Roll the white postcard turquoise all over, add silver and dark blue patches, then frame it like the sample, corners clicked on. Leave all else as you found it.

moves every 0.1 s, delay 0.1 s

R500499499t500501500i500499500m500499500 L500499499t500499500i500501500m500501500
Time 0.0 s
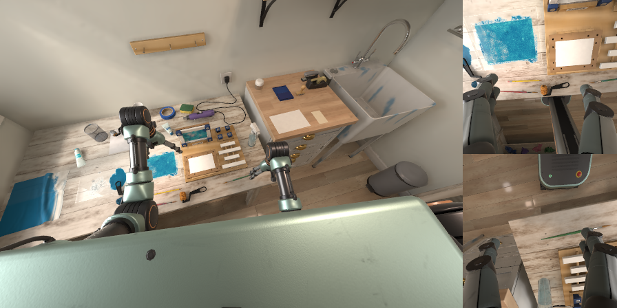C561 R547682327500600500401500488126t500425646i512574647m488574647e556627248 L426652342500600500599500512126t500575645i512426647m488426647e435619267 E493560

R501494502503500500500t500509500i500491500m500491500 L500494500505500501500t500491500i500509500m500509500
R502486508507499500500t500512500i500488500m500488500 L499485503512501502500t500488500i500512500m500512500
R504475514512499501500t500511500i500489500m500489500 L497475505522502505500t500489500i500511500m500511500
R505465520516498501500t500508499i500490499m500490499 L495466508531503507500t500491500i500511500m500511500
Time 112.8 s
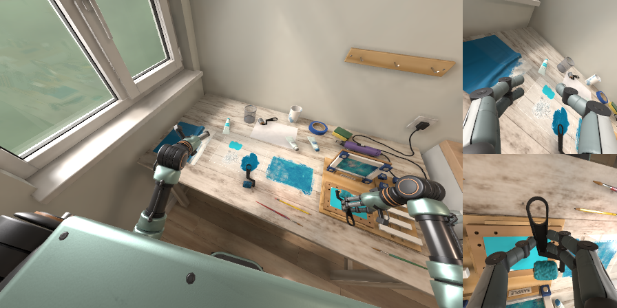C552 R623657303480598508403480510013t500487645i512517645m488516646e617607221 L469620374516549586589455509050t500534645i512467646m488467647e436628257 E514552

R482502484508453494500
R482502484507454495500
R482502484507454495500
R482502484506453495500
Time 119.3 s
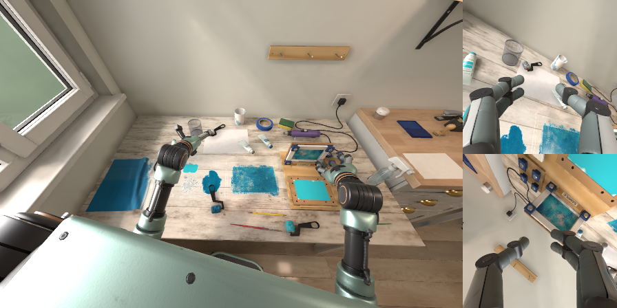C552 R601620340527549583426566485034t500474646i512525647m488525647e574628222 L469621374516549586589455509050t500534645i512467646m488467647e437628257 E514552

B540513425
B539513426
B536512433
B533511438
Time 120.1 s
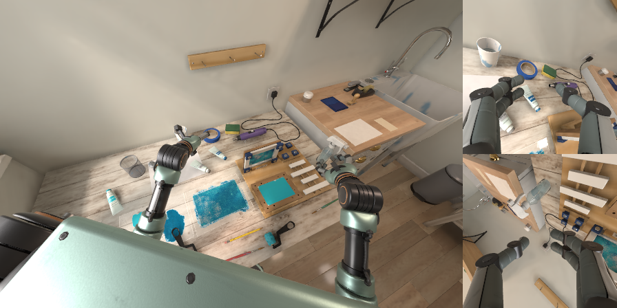C552 R601620339527549583426566485034t500474646i512525647m488525647e573628220 L469621373516549586589455509050t500534645i512467646m488467647e436628257 E514552

B508503485
hold
hold
hold
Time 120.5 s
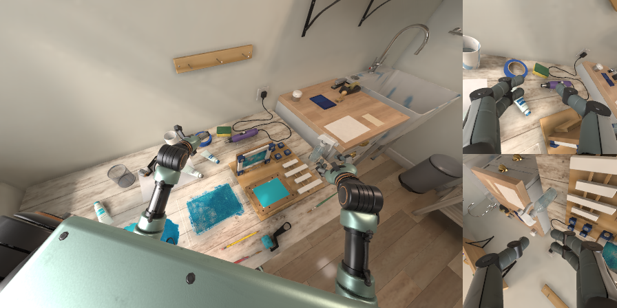C552 R601620339527549583426566485034t500474646i512525647m488525647e573628221 L469621373516549586589455509050t500534645i512467646m488467647e436628256 E514552

hold
hold
hold
hold
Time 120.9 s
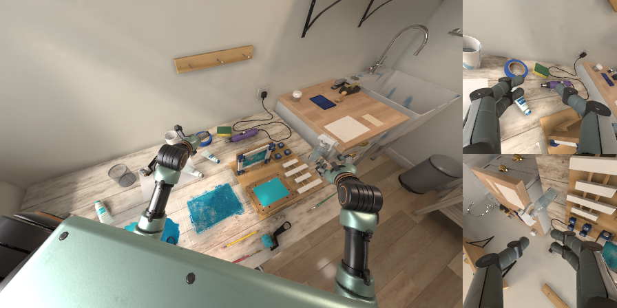C552 R601620340527549583426566485034t500474646i512525647m488525647e573628222 L469620374516549586589455509050t500534645i512467646m488467647e436628257 E514552

hold
L490503499497501503500t500499500i500501500m500502500
L479509499492503507500t500495500i500505500m500505500
L467516500487506511500m500505500
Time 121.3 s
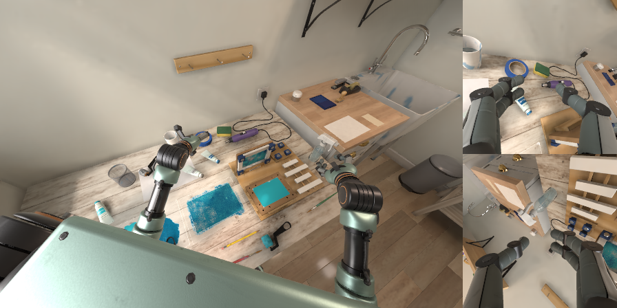C552 R601620340527549583426566485034t500474646i512525647m488525647e573628222 L466622374515552584590458509049t500534645i512467646m488467647e428627260 E514552

L457521501483508514500t500495500i500505500m500505500
L452523501481510515500t500495500i500505500m500505500
L449524500480511516500t500498500i500502500m500502500
L449523500479512515500t500493499i500505499m500506499
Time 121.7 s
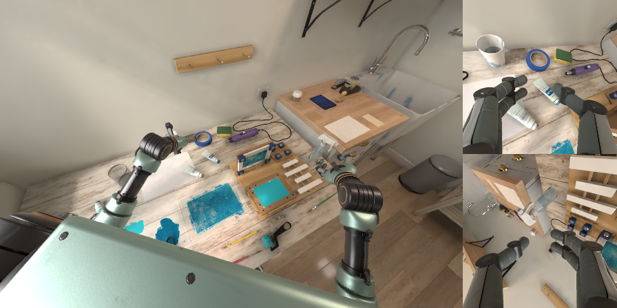C552 R601620340527549583426566485034t500474646i512525647m488525647e574628221 L450631374512571569597477506039t500529645i512473646m488473647e407616268 E514552

L449524500479513514500t500498500i500502500m500502500
L450524500479514512500t500492498i500506499m500507499
L448526501478515511500t500502501i500499501m500499501
L450525501478515510500
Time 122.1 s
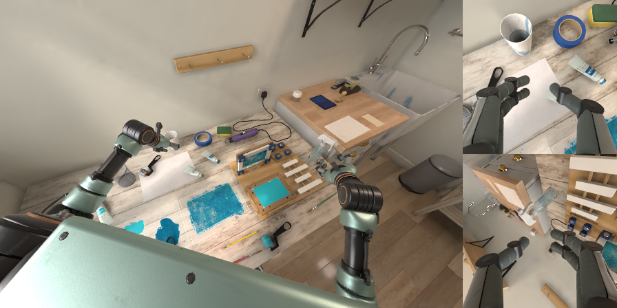C552 R601620340527549583426566485034t500474646i512525647m488525647e574628221 L424644374505593537599499487028t500522644i512477646m488478646e395603280 E514552

L451525501478515509500t500504501m500497500
L453524501479515507500
L456523500481514506500
L465519499485511504500
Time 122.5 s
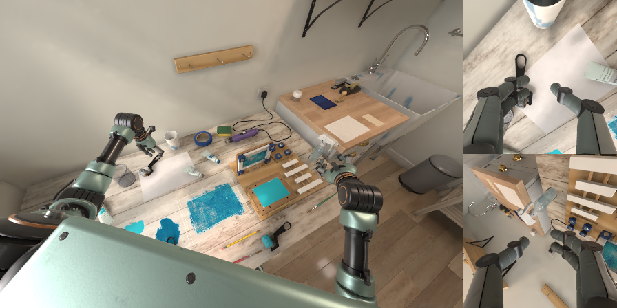C552 R601620340527549583426566485034t500474646i512525647m488525647e574628221 L403655374499600505594502465033t500526645i512475647m488475646e403602293 E514552

L474515499489508503500
L486512499494505503500
L494511499
L498506499500500501500
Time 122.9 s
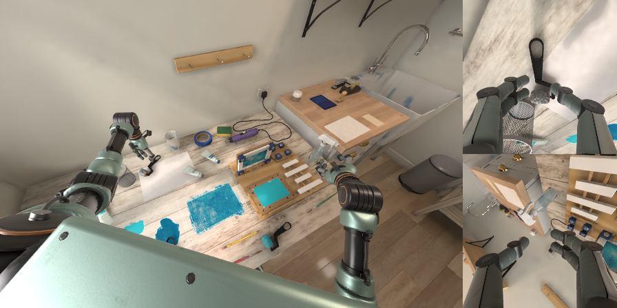C552 R601620340527549583426566485034t500474646i512525647m488525647e574628221 L393662374496600491590499455034t500526645i512475647m488475646e407600300 E514552

L500501498
hold
hold
hold
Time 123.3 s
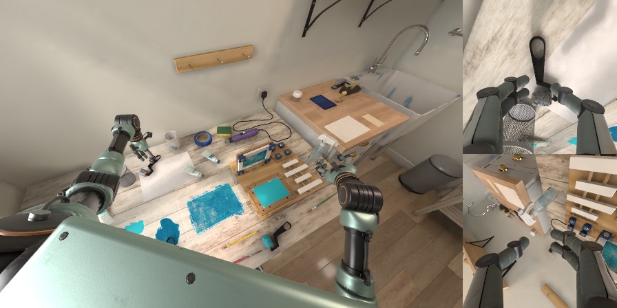C552 R601620340527549583426566485034t500474646i512525647m488525647e574628221 L393664374496599491589500455034t500526645i512475647m488475646e408600300 E514552

hold
hold
L501498499
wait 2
L501507500
L501515501
L501519500501499500500
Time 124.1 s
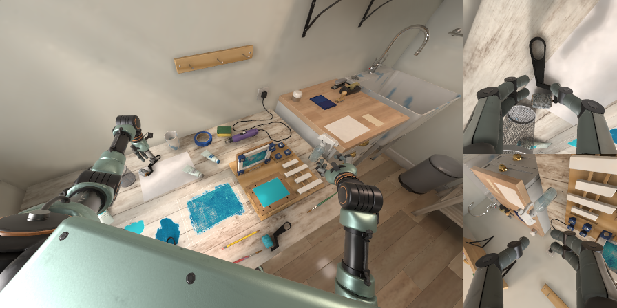C552 R601620340527549583426566485034t500474646i512525647m488525647e574628221 L393666374496599491590500456034t500526645i512475647m488475646e409600301 E514552

L501519500
L500515499
L500510499500500500500
L501505499
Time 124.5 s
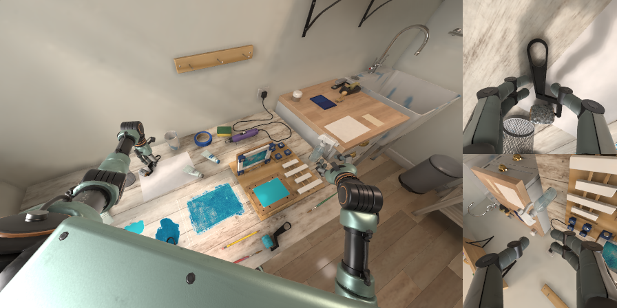C552 R601620340527549583426566485034t500474646i512525647m488525647e574628221 L393674374496600491590500456034t500526645i512475647m488475646e412600303 E514552

hold
hold
hold
Lt500496500i500504500m500503500
Lt500495500i500505500m500504500
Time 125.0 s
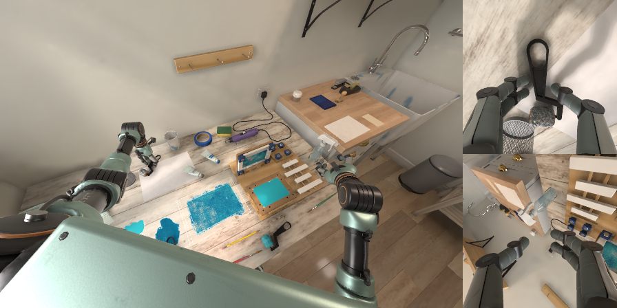C552 R601620340527549583426566485034t500474646i512525647m488525647e573628221 L393674375496600492590500456034t500526645i512475646m488475646e412600303 E514552

L500499498m500504500
Lt500495500i500505500m500504500
Lt500495500i500505500m500504500
L501499498t500495500i500505500m500504500
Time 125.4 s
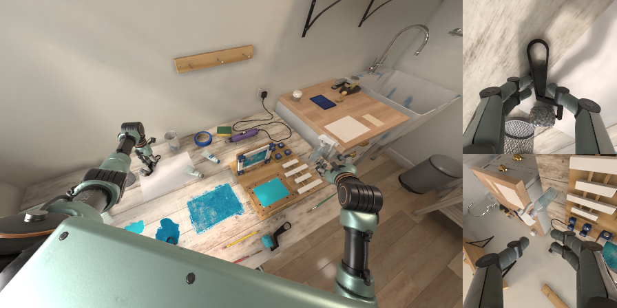C552 R601620340527549583426566485034t500474646i512525647m488525647e574628221 L393674375496600492590500456023t500520645i512480646m488480646e412600303 E514552

Lt500495500i500505500m500504500
Lt500501500i500501500m500504500
Lt500501500m500504500
Lm500504501
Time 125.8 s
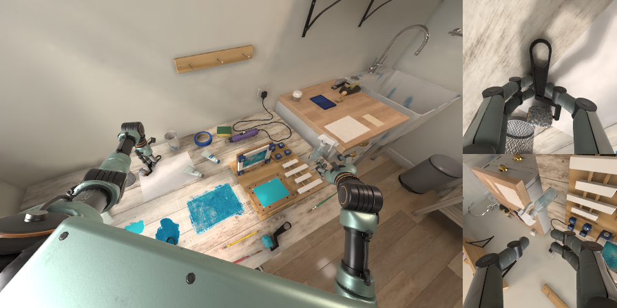C552 R601620340527549583426566485034t500474646i512525647m488525647e574628221 L393674375496600492590500456018t500518646i512482647m488484646e412600303 E514552

Lm500504500
Lt500499500m500501500
Lt500488495i500509497m500508496
Lt500476489i500518493m500516492
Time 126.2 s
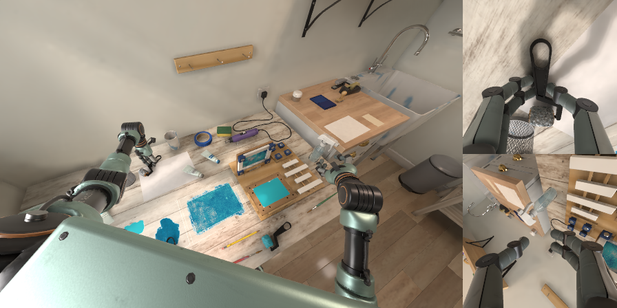C552 R601620340527549583426566485034t500474646i512525647m488525647e574628221 L393674374496600491590500456017t500518646i512482647m488486647e412600303 E514552

Lt500469483i500524490m500523489
Lt500471484i500523490m500522489
Lm500523489
hold
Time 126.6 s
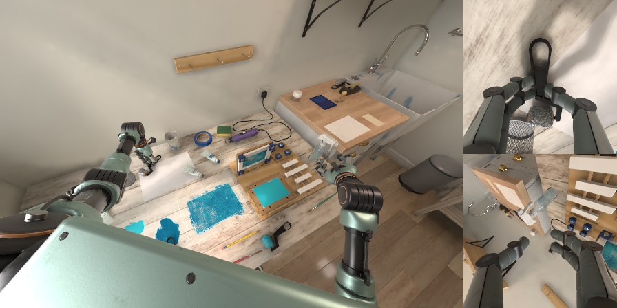C552 R601620340527549583426566485034t500474646i512525647m488525647e574628221 L393674374496600491590500456012t500515644i512484646m488487646e412600303 E514552

Li500523490
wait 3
L500497499
L500491499
L500482499
L501469498
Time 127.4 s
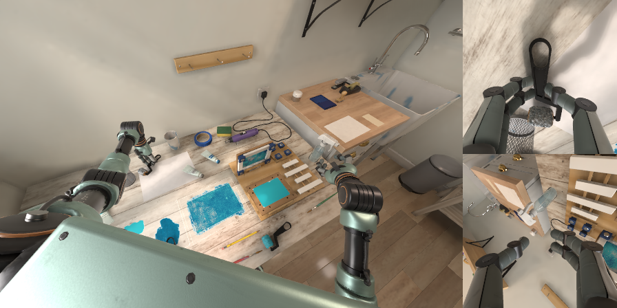C552 R601620340527549583426566485034t500474646i512525647m488525647e574628221 L393672374496600491590500456012t500515644i512484646m488487646e412600303 E514552

L501460498
L500459498
L500463499
L501471500
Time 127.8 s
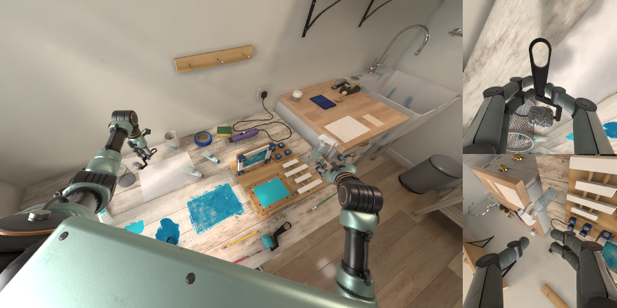C552 R601620340527549583426566485034t500474646i512525647m488525647e574628221 L393656374496600492590500456012t500515644i512484646m488487646e406599300 E514552

L501480499
L501489498
hold
hold
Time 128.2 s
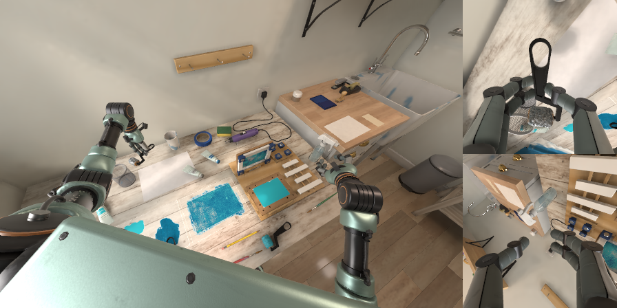C552 R601620340527549583426566485034t500474646i512525647m488525647e574628221 L393650374496600491590500456012t500515644i512484646m488487646e404597300 E514552

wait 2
B500499499
B498492491
B496480475
B493466459
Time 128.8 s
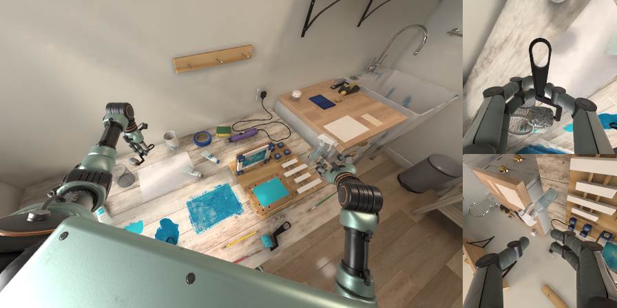C552 R601620340527549583427566485034t500474646i512525647m488525647e575628221 L393650374496600491590500456012t500515644i512484646m488487646e405597300 E514552

B490454446
B488446437
B487445434
B488450439
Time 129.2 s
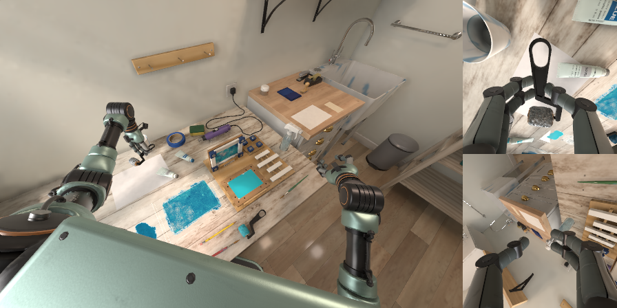C552 R602620339527549583426566485034t500474646i512525647m488525647e576628220 L394650374496600491590500456012t500515644i512484646m488487646e405597299 E514552

L495501499 B489457446
Lt500473485m500524488 B492467459
B496481476
hold
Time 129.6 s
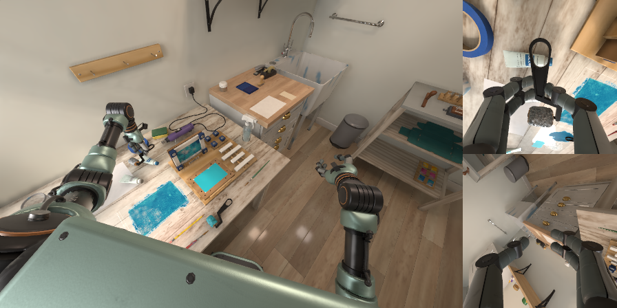C552 R600620340527549583426566485034t500474646i512525647m488525647e572628221 L392649374495600491590501456012t500515644i512484646m488487646e403597301 E514552

hold
hold
hold
hold
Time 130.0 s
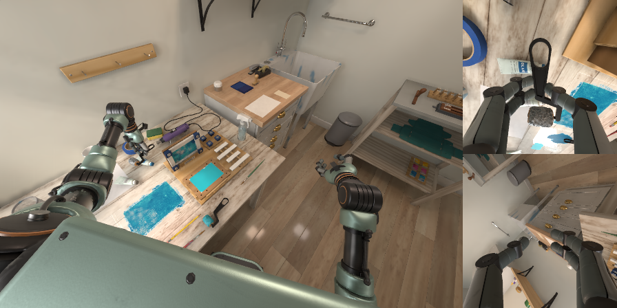C552 R601620340527549583427566485034t500474646i512525647m488525647e575628221 L393650374496600491590500456012t500515644i512484646m488487646e405597300 E514552

hold
hold
hold
hold
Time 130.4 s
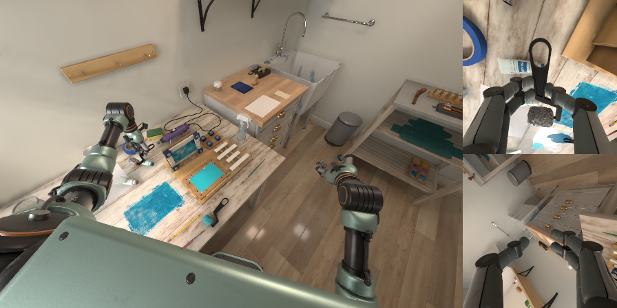C552 R601620340527549583426566485034t500474646i512525647m488525647e573628221 L393649374496600491590500456012t500515644i512484646m488487646e404597301 E514552

hold
L507490504502501501500
L515481511505501501500
L524472518508502502500
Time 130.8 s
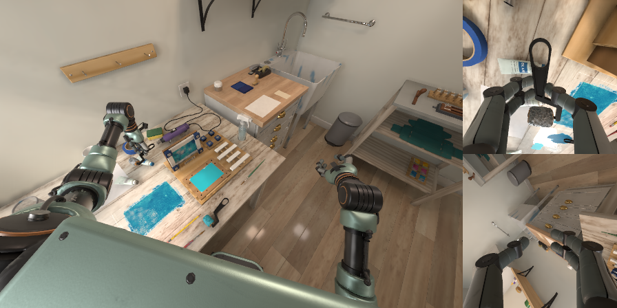C552 R601620340527549583426566485034t500474646i512525647m488525647e574628221 L394648375495600492590501456012t500515644i512484646m488487646e405597301 E514552

L531464524510503503500
L535458526512502503500
L537456524512502502500
L538456521513502502500
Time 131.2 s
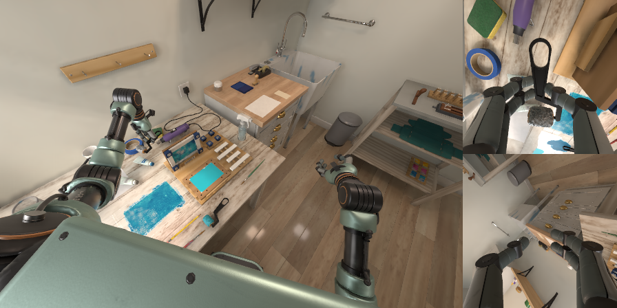C552 R601620340527549583426566485034t500474646i512525647m488525647e574628221 L406634386492599507588511454012t500515644i512484646m488487646e410597305 E514552

L540455518514502502500
L542458513513502501500
L546459509514503499500
L548468503513503498500
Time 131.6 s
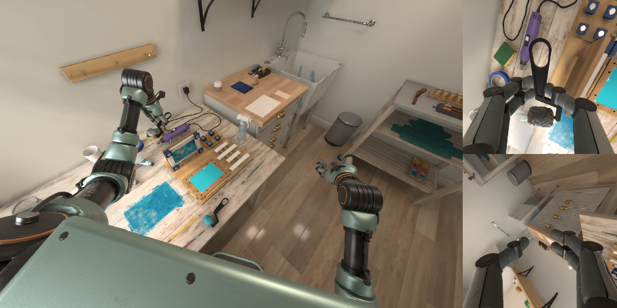C552 R601620340527549583426566485034t500474646i512525647m488525647e573628221 L423615394490596527586522454012t500515644i512484646m488487646e419598310 E514552

L550476498512504498500
L550489492510505497500
L548503486507506496500
L547518481504507495500
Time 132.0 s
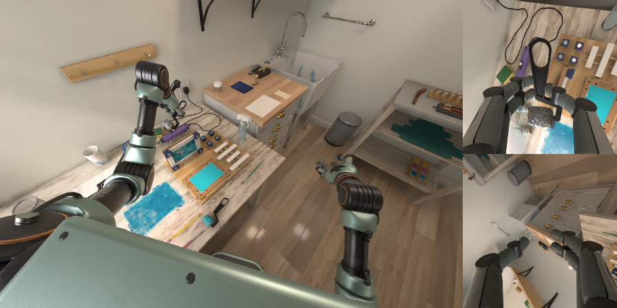C552 R601620340527549583426566485034t500474646i512525647m488525647e573628221 L445605395495590544584527454012t500515644i512484646m488487646e431603310 E514552

L542529477501508495500
L537537474498508495500
L533542471496508494500
L529545469495507494500
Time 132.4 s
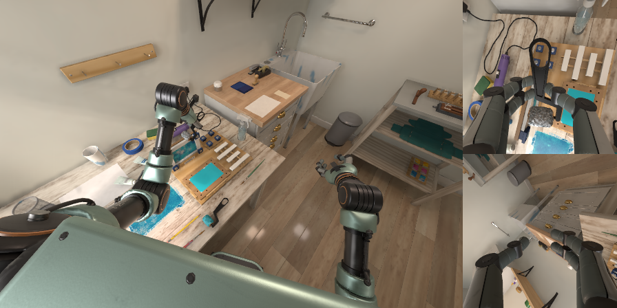C552 R601620340527549583426566485034t500474646i512525647m488525647e573628221 L464617385507588546580523445012t500515644i512484646m488487646e442614299 E514552

L525546466494507495500
L522545465494507495500
L520544465493506495500
L516539467493505495500
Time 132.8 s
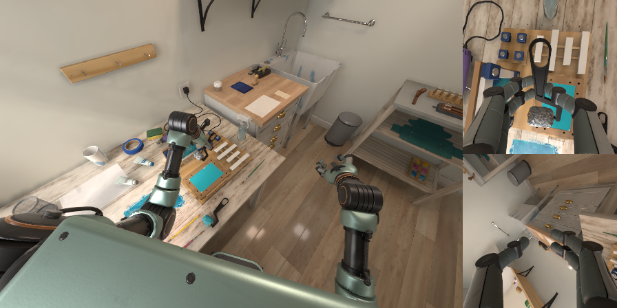C552 R601620340527549583426566485034t500474646i512525647m488525647e573628221 L476637371518591538575512435012t500515644i512484646m488487646e446623283 E514552

L512532471494504496500
L508523479496502497500
L506515485497502498500
L503507492
